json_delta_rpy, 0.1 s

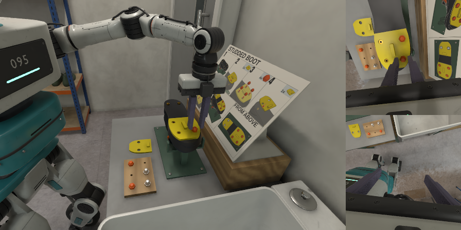R 236 -229 446, 0 0 -100, 0 -100 0, 128. L 587 110 190, 0 0 -100, 94 34 0, 27. Base. Camera 549 -387 536, -7 84 -54, 99 12 6

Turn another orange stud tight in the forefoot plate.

{"left": {"rotation": {"roll": -0.2, "pitch": 0.1, "yaw": 12.0}}}
